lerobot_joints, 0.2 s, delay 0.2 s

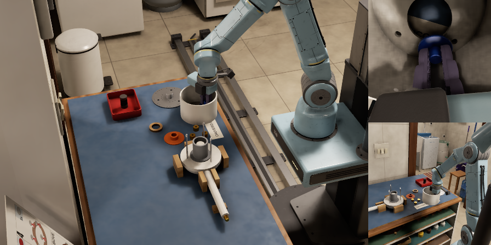R joints 19 14 14 122 -18 51 -45, 444 -48 924, 1 0 -100, 49 -87 0, 14. Torso joints 427. Camera 911 1550 2172, -18 -76 -62, -97 26 -3
{"j1.pos": 19.0, "j2.pos": 14.2, "j3.pos": 13.8, "j4.pos": 122.4, "j5.pos": -18.0, "j6.pos": 50.8, "j7.pos": -45.0, "grip.pos": 20, "t1.pos": 427.0}

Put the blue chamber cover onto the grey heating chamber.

{"j1.pos": 19.0, "j2.pos": 14.1, "j3.pos": 13.9, "j4.pos": 122.0, "j5.pos": -18.1, "j6.pos": 51.4, "j7.pos": -45.1, "grip.pos": 0, "t1.pos": 427.0}
